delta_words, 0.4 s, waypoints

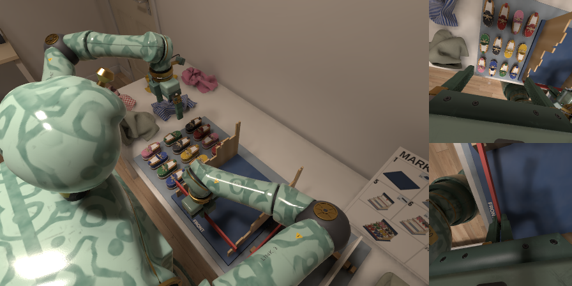R -50 706 316, -2 100 0, 75 1 66, 5. L -165 520 613, 0 100 1, 66 0 -75, 110. Base. Camera 799, -2 76 65, 100 2 0

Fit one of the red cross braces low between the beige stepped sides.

R right 1 down 6 tipright 1 close 5 L right 0
